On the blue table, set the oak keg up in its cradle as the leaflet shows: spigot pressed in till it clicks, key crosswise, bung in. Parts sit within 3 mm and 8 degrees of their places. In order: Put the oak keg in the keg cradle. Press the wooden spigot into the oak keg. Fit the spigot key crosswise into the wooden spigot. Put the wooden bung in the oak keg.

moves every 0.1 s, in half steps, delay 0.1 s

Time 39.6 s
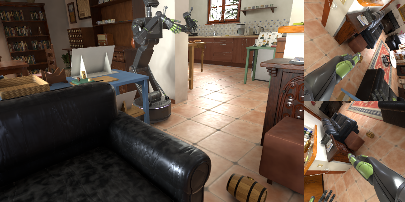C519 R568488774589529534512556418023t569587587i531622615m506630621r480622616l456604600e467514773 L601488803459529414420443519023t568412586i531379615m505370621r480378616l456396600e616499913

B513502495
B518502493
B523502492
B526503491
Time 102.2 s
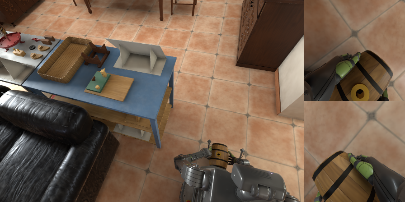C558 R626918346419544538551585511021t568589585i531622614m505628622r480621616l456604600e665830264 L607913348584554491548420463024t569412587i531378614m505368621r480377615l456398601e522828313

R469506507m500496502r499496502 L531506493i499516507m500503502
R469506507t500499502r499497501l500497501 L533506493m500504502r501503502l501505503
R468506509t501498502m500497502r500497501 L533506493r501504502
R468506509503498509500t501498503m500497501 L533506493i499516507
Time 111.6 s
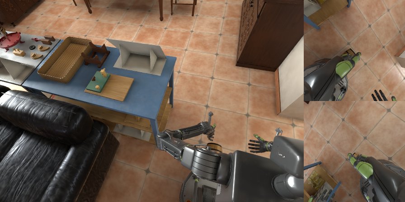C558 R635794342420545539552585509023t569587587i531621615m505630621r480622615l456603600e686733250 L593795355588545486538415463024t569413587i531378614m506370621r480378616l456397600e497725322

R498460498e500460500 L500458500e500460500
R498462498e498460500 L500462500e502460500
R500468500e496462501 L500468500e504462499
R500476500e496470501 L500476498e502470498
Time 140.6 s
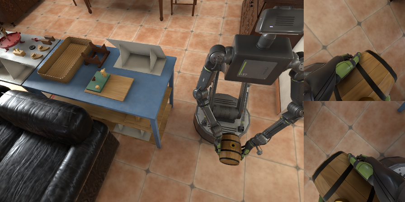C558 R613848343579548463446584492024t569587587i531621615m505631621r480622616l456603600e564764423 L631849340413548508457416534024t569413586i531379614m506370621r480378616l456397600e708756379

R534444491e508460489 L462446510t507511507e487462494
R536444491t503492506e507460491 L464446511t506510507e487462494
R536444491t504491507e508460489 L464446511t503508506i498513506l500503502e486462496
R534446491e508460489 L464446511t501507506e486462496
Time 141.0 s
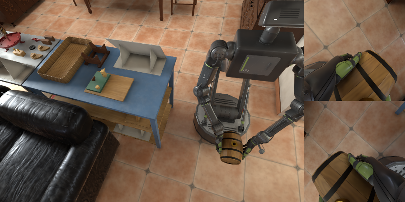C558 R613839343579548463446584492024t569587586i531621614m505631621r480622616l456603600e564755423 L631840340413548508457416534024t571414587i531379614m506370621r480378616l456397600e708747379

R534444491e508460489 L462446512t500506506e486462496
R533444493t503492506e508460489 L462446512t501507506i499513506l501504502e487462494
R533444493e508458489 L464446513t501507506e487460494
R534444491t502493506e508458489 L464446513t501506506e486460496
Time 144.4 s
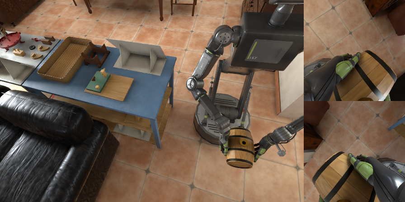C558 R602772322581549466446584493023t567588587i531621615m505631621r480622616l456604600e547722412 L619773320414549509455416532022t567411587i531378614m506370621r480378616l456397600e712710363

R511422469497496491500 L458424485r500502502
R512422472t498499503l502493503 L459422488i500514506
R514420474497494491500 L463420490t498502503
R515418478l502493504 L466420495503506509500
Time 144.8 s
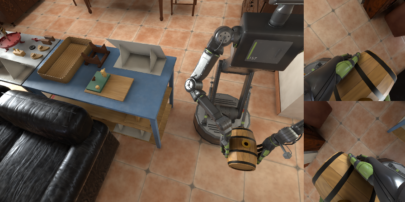C558 R599758317581549467447584493022t567588587i531621615m505631621r480623616l456604599e543718406 L616759314414550509455416531022t566411587i531378614m506370621r480377616l456397600e711705358

R517416480497496491500t499499502i500487505e505484470 L468418497t499502503r500503501l501504502
R521418483 L470418497
R522416485l502492504 L474418500
R520416487 L475420502
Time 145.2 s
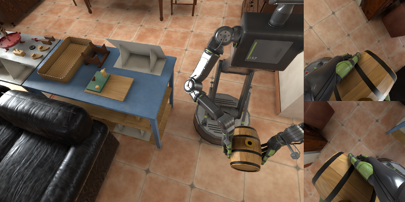C558 R598743314581548467447585494022t567589587i531621615m505631621r480623616l456605600e542714401 L615744311414550509455416530022t566411587i531378614m506370621r480377616l456397600e711700354

R520416487t500498502i500488506l502491504 L475418502t500503503r499503501l500504502e489472478
R520418487 L475420502e489470478
R520418487t501498502 L477420503
R520416487i500489505r500497501 L477418503t500503503
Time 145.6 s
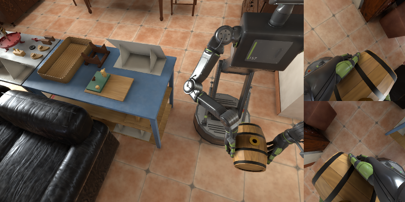C558 R597728311581548468447585493022t567588587i531621615m505631621r480622616l456604599e541708396 L615728309414550509455416530022t566411587i532378614m506370621r480378616l456397600e711693349

R520416489t501498501l502491505 L477420503i499514506
R518416489t501498501e511474465 L475420502r500503501
R518418489e515474466 L475420502t500502502l500503502
R518418489t502497501i500490505r500498501 L477420503
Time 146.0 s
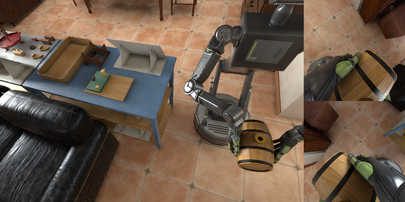C558 R596712309581548468447585493022t567588587i531621615m505631621r480622616l455604600e541702389 L614713307414549509455416530022t566411587i532378614m506370621r480378615l456397600e709686346

R518418489l503490504 L479422503t499501502r501503502
R518420489t503497501i500490504 L479422503
R518426489t501499501 L479428503t498500502r501502502l500503501
R518434491i500491504l503490505 L479438505t499501502
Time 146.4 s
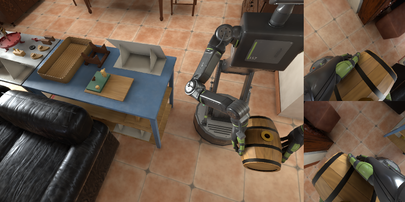C558 R596698307582548468447585493023t568587587i531620615m505631621r480622616l455604599e541694383 L614698304413549509455416530022t566411586i532378614m506370621r480378616l456397601e706679343

R517446493 L479448507i498515506
R517458495 L478460509t500502502
R517468496497500493500t500500501l504490505 L480470511
R518478499i500491504l504489505 Li498515507l501502501
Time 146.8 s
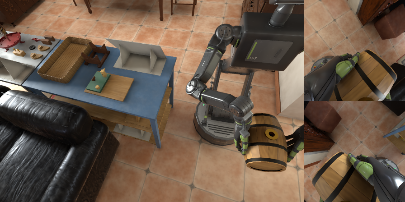C558 R596690306582548468447585493023t568588587i531621615m505631621r480622615l455604599e541689380 L613691304413549509455416530022t566411586i531378614m506370621r480377616l456397600e705676341

Rl504489506
Rt500499500i501492504 Lt499501502
hold
Rt500499500r501498502l504488506 Li498516507r500504502
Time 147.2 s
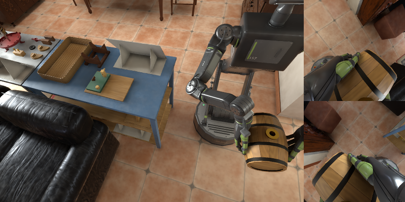C558 R596690306582548468447585493023t568588587i531621615m505631621r480622615l455605600e541689380 L613691303413549509456416531022t566411586i532378614m506370621r480377616l456397600e705675341

Ri500492504 B495499500
Rl505487506 Li497516508m499500500 B487499500
B478498500
B470497500
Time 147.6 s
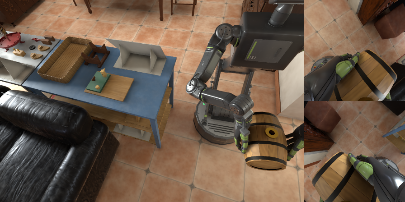C558 R596691310582548469447585493023t568588586i531621615m505631621r480623616l456605600e542689385 L614691308413549509455416530022t566411586i531377614m505370621r480377616l456396600e706675346

Ri500493504r500497501 Lt500501502i497517508l500503502 B462495500
Rt500500501l505487505 Lm501500500r501504502 B455495499
B450494499
Rl505487505 B444494500
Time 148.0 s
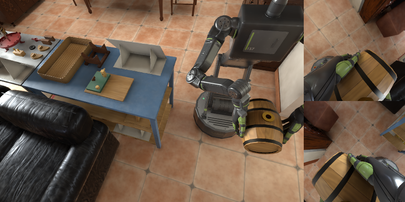C558 R599690331582548468447585493023t568588587i531621615m505631621r480622616l456604600e544689405 L616691328413549510456416531022t566410586i531378614m506370621r480378616l456397600e708675365

Ri499493503 Li497518507l500502501 B440493500
Rl504487506 B436493499
B433493499
Ri499494503 B431492500
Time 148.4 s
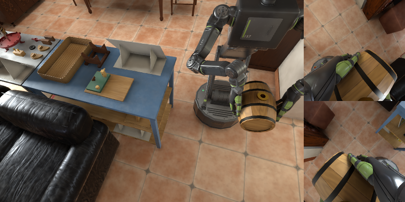C558 R602690359582548468447585493022t568588587i531621615m505631621r480622616l455604600e548689433 L619691356414549510456416531022t567410586i531378614m506370621r480378616l456397600e711675393

Rl505487506 Lt500502502 B431492500
Rr501498501 B433493500
B434493499
Lt502503502 B437493499
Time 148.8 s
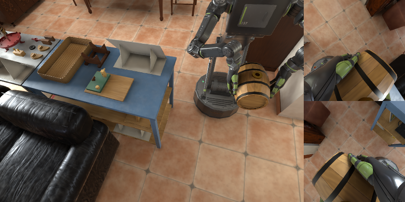C558 R606690389582548468447585493022t568588587i531621615m505631621r480622616l455604600e551689463 L623690386414549510456416531022t567411587i531378614m506370621r480378616l456397600e714675423

Rt501499500 B441493500
Ri500494502l506486507 Lt503504502i496518507l500502500 B446494500
B452494499
Lr500503501 B458495499
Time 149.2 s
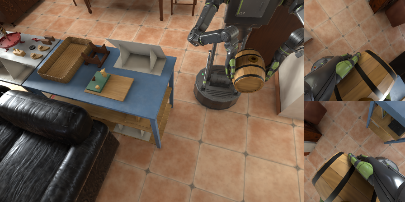C558 R608690414582548468447585493022t568588586i531621614m505631621r480622616l456604600e554689488 L626690411414549510456416531023t568412587i531378614m506370621r481378616l456397600e717675448

Ri499495503 B465496500
Rr501499501 Lt502503502l500502501 B473497500
Rt501498501 Li496517508 B481498500
Lt503503502 B490499500
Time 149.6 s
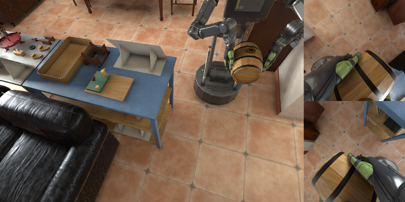C558 R610690426582548468447585493022t568588586i531621614m505631621r481622616l456604600e556689500 L627690424413549510456416531023t568412587i532378614m506370621r480378615l456397600e718675460

Lr499503502
Rt502498502 Li495518508l500502502 B500499500
Ri500495503r500498501 Lt502504502 B499498500
Lt501503502l501502502 B498497500
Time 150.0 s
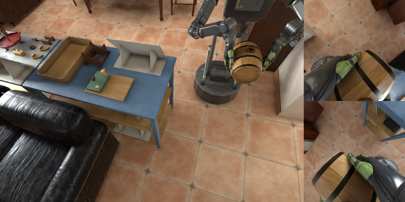C558 R610691426582548468447585494023t570588587i531621615m505631621r481622616l456604600e556689501 L627691423413549510456416531023t569412587i531378614m506370621r480377615l455396600e718675461

Rl506485506 Lt502504502 B497497500
Lr500504503 B496496500
Lt502504503 B495495499
Rt500499501i499496502 B495494499
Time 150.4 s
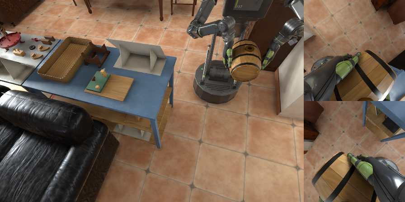C558 R608690429582548468447585493023t570587587i531621615m505631621r480622616l456603600e554689503 L626690426413549510456416531024t569413586i531378615m506370621r480377616l456396600e717675463

Rr500499500 B495493500
Lr500504502 B494493500
Rt500499501 B494493500
L481490515i495518507r500504501 B494492499
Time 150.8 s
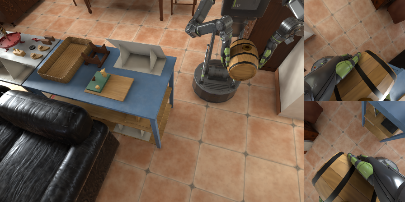C558 R605690432582548468447585493023t569588587i531621615m505631621r480622615l456604600e552689507 L623691429414549510456416531024t569413587i531378615m506370621r480378616l456396600e715675466

Rt499499501 B493492499
Rt500498502 Lt501503503r501504501 B493492500
Rt500498502r500499501 B494492500
Rt500498502 B494492500
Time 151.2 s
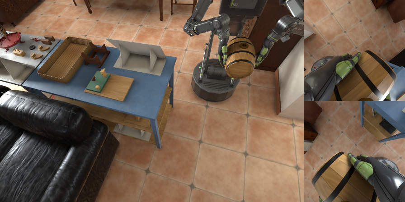C558 R603690436582548468447585493023t569588587i531621615m505631621r480622616l456603600e549689510 L620690433414549510456416531024t569413587i531379615m506370621r480378615l456396600e712675470

Ll501503500 B494493499
Lt502504502 B494493499
Ri500497502l507486506 Lt501504502 B494493500
B495494500
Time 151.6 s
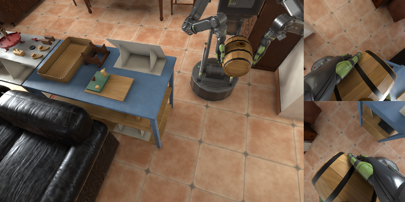C558 R600690439581548468447585494023t569588587i531621615m505631621r480622616l456603600e546689514 L617691436414549510456416531024t569413587i531379615m506370621r480378615l456397599e709675473

Lt500503503r500503502l501502502 B496495500
Rt499499502 B496496500
Rr499499500 Li496517507 B497496500
Lt500502503r501503502l500502501 B498497499
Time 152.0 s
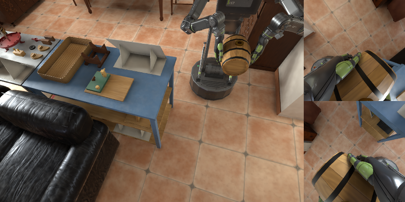C558 R598690442581548468447585494023t569588587i531622615m505631621r480622616l456604600e545689516 L616691438413549510456416531024t569413587i531379615m506370621r480378616l456397600e707675475

hold
Rr500499501 Lt500502502 B499499500
Lr501503502l501501501
B499499500
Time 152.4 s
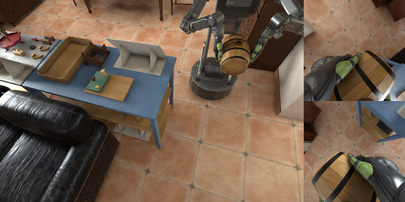C558 R598690442581548468447585494023t569588587i531622615m505631621r479622616l456604600e544689517 L615691439414549510456416531024t569413587i531379614m506370621r480378616l456397600e707675476

R518488499 B498497500
Rr501499501 B497496500
B496495500
Ri499496501l506485506 Ll500502502 B495494499
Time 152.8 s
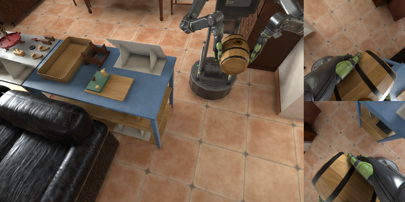C558 R597690444581548468447585494023t569588587i531622615m505631621r480623616l456604600e543689518 L614691440413549510456416531024t569413587i531378614m506370621r480378616l456396600e706675477

B494493500
Ri499497501r500499500 B494493500
Lt500502502i496517507 B494493500
Ll501502501 B494493499
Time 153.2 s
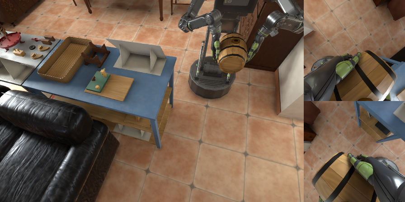C558 R594690447581548468447585493023t569588587i531621614m505631621r480622616l456604600e540689522 L611690444414549510456416531024t569413587i531378614m506370621r480378616l456396601e703675481

Lr500503502l501502500 B494492499
Lt500501502 B494492500
Ri500497502 Lt499501502l501503501 B494493500
Lt500502502 B495494499
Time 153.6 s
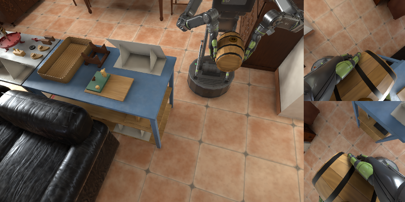C558 R591690450582548468447585493023t568588587i531622614m505631621r480622616l456604600e538689525 L608691447414549510456416531023t569412586i531378614m506370621r480377616l456396600e701675484

Rr501499500 B495495499
Lr501504501 B496495500
Lt499501502 B497496500
Rr500499501 Lt498500502
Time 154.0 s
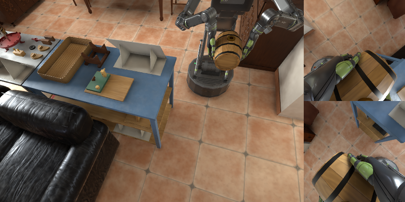C558 R589690453581548467447585494023t569588587i531622614m505631621r481622615l456603600e536689527 L607690450414549511456416532024t569413586i531378614m506370621r480378615l456397600e699675486

Lt497500502l500502501
Ri500497502 B499499500
B498498500
Lt497500502 B498497500
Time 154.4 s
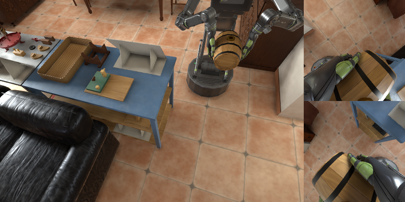C558 R589690453581548468447585494023t568588587i531622615m505631621r480622616l456603600e536689528 L607691450414549511456416531023t567412586i530378614m506370621r480378615l456396600e698675487

Rt500498501 Lt497499502r501503502 B497496500
Lt496499502 B496495500
Lt497500502 B495494500
Rt499499501i499497502 Lt499501502i497518508l501503502 B494493499
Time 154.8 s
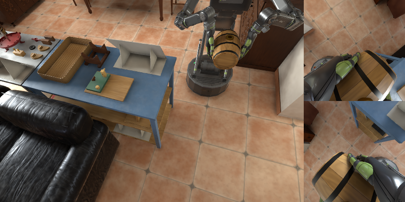C558 R588690455581548468447585494024t568587587i531622615m505631621r480622616l456603600e534689530 L605691452414549511456416532021t565410586i530378614m506370621r480377615l455396600e697675489

Rt501499501l506485507 B494493499
Rt501498501 Lt500502502 B494493500
Lt500502502r501504503 B494492500
Rt500500501 Ll501503502 B494492500
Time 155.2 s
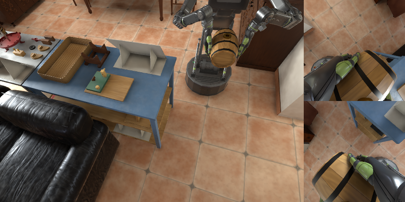C558 R585690459581548467447585494024t568587586i531622615m505631621r480622616l456604600e531689534 L602691456414549511456416532022t566410586i531378614m506370621r480377616l456396600e694675492

Rt501499502 Lt501502502 B494493499
Rr499498501 Lr500504502 B494493499
B495494500
Rl506484506 Ll501503501 B496495500
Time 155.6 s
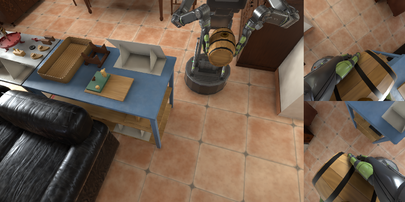C558 R582690462581548467447585494024t569588587i531622615m505631621r480622616l456604600e529689537 L599691459414549511456416532022t566411586i531378614m506370621r480378616l456396600e691675495

Lt501503502 B496496500
Ri500496501 Lt502503502 B497496500
Rr500499501
hold
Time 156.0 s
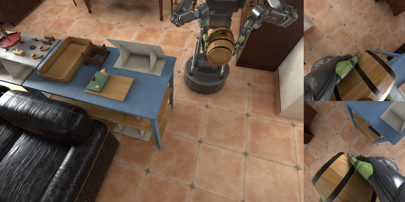C558 R581690464581548467447585494023t569587587i531621614m505631621r480622616l456603600e528689539 L598690461414549511456416532022t567411586i531378615m506370621r480378616l456397600e690675497

Rt500499501r501499501 Lt502503502 B499499500
B498498500
Ri500497502r501499500 Lr500504501 B497497500
Lt503503502 B497496499
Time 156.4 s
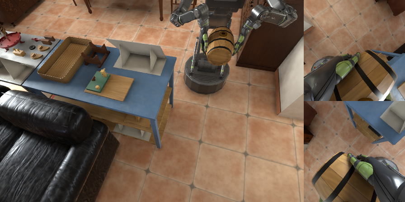C558 R581690465581548467447585494023t569588587i531621614m505631621r480622616l456603600e527689540 L598691461414549511456416532022t567411586i531378615m506370621r480378616l456397600e690675498

Li495518508r500503501 B496495499
Rl506486506 Lt503504502 B495494500
B494493500
Li495518507 B494493500
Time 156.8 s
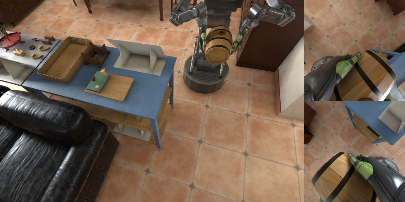C558 R578690467581548467447585494023t569588587i531622614m505631621r480622616l456603600e525689542 L596691464414549511456416532023t568412586i531378615m506370621r480378615l456397600e688675500

Ll500502502 B494492499
B494492499
B493493500
Lr499503502l500503501 B494493500
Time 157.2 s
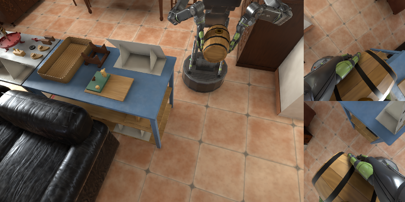C558 R575690471581548467447585494023t569588587i531622614m505631621r480622616l456603600e523689546 L593691468414549511456416532023t568412586i531378614m506370621r480378615l456396601e685675504

B495493500
Ri499497502 B495494500
Lt502504502r500503502 B495495500
Rr500500501 B496496499
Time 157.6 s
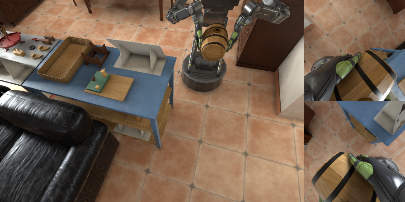C558 R573690474581548467447585494023t569588587i531622614m505631621r480622616l456603600e521689549 L591691471414549511456416532023t568412586i531378614m506370621r480378616l456397600e683675507

B498497499
Ri500497502 Lt501503503
Rr500499500 B499499500
Lt501502503
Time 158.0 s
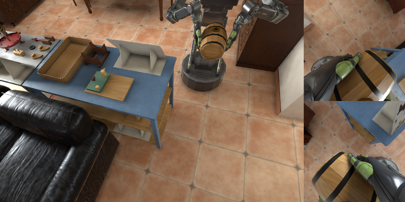C558 R572690475581548467447585494023t569588587i531622615m505631621r480623616l456603600e520689550 L590691472414549511456416532024t568413587i531379614m506370621r480378616l456397600e682675507

Lt500502502l501502501 B499498500
Rl507486507 B498497500
Lr501503502 B496495500
B495494500
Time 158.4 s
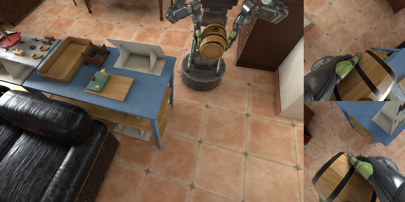C558 R572690476581548467447585494023t569588587i531622615m505631621r480623616l456604600e519689551 L589691473414549511456416532024t568412586i531378614m506370621r480377616l456396600e681675509

Lt499501502 B495494500
Lt499500502i496518508 B494493500
Lt498500502 B494493499
Rl506485506 Lt499501502 B494493499
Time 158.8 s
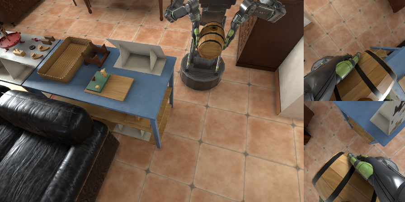C558 R569690480581548467447585494023t569588587i531622615m505631621r480623616l456604600e516689555 L586691476414549511456416532023t568412587i531378614m506370621r480377616l456396600e679675512

Lt499501502r501504501 B494492500
Ri500496501r500498500l506484506 B494492500
B494493500
Ll501503502 B494493499
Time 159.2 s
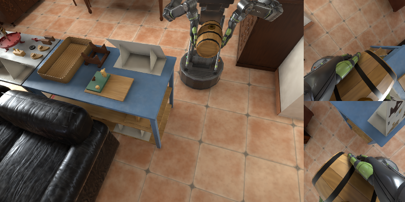C558 R566690483581548467447585494023t569588587i531622614m505631621r480622615l456603600e514689558 L583691480414549511456416532023t568412587i531378614m506370621r480378615l456396600e676675515

B495494499
Ri499497502r500499501 B495495500
Lr500504502 B496495500
Lt500502502 B497496500
